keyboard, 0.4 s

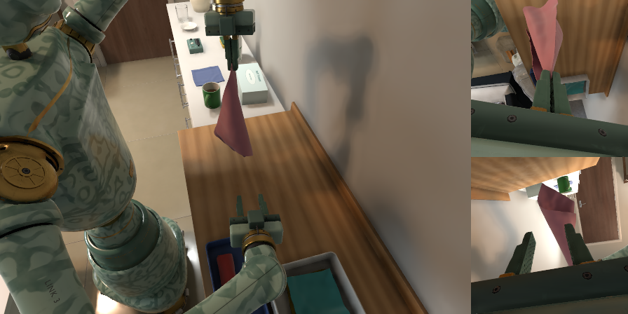R 31 578 344, -8 29 95, -100 -1 -8, 42. L -10 367 612, 5 96 -26, 98 -9 -16, 2. Base. Camera 767, -1 77 64, 100 1 0

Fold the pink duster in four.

L> d2 i1 e15 l4
